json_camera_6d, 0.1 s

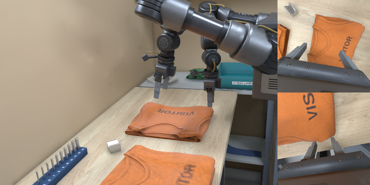R 335 45 1321, 8 94 32, 37 -32 87, 47. L 94 -8 1196, -11 91 39, 37 -32 87, 108. Base. Camera 1470, -8 -94 -32
{"right": {"position": [0.335, 0.045, 1.321], "rotation": [-0.927, -0.050, 0.371, 0.366, -0.324, 0.872], "gripper": 0.047}, "left": {"position": [0.094, -0.008, 1.196], "rotation": [-0.922, -0.242, 0.303, 0.371, -0.323, 0.871], "gripper": 0.108}, "base": [0.000, 0.000, 0.000]}

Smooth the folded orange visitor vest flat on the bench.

{"right": {"position": [0.342, 0.035, 1.320], "rotation": [-0.928, -0.047, 0.371, 0.365, -0.325, 0.872], "gripper": 0.061}, "left": {"position": [0.094, -0.007, 1.196], "rotation": [-0.922, -0.242, 0.303, 0.371, -0.323, 0.871], "gripper": 0.108}, "base": [0.000, 0.000, 0.000]}
